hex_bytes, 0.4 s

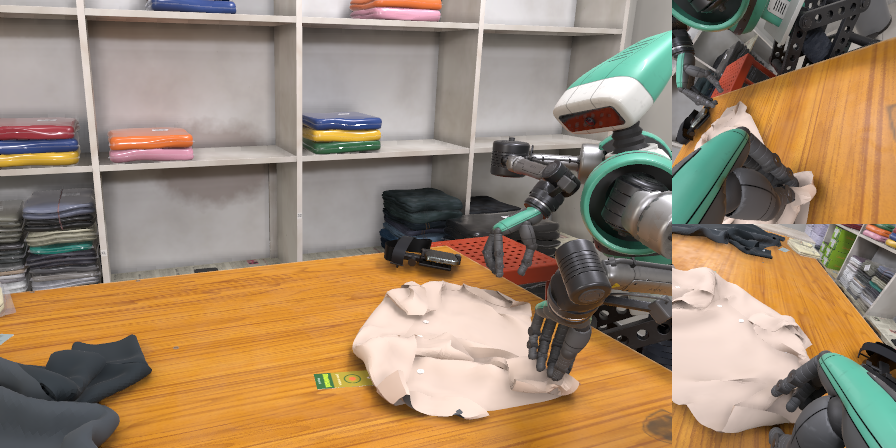R 365 417 1156, -3 94 -34, -100 0 8, 29, tips 11 24 122, 26 71 129, 0 64 128, -14 72 122, -28 69 110. L 340 446 793, -13 99 6, -41 0 -91, 0, tips 13 -42 124, 22 -49 125, 4 -45 124, -12 -47 122, -28 -49 109. Camera 484, 0 27 96, 100 -1 0

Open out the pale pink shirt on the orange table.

8047F37BD8008008008938218128107D28117E67FE83880280080080080B82A7F880F7FD825800800800ABE7B0B2994682A5B68B57E46418638016FD7FE7FB6DF802
